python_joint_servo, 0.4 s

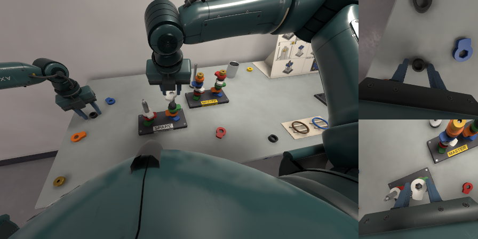R joints 108 24 -95 115 86 -89 -80, 421 -52 158, 34 -7 -94, -18 -98 0, 37. L joints 106 47 -124 89 -78 68 56, 507 298 16, 1 0 -100, 34 -94 0, 46. Torso joints 358. Base. Head -11 53. Camera 101 -15 427, 59 -12 -80, -20 -98 0
right.servo_j([1.892, 0.420, -1.666, 2.000, 1.508, -1.549, -1.393])
right.gripper.move(0.037)
left.servo_j([1.846, 0.826, -2.170, 1.547, -1.368, 1.182, 0.979])
left.gripper.move(0.046)
torso.move(0.358)
base.move(0.000, 0.000, 0.000)
head.move(-0.199, 0.931)

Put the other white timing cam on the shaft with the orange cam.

right.servo_j([1.828, 0.420, -1.717, 2.023, 1.421, -1.506, -1.358])
right.gripper.move(0.000)
left.servo_j([1.845, 0.825, -2.170, 1.545, -1.367, 1.182, 0.978])
head.move(-0.201, 0.929)
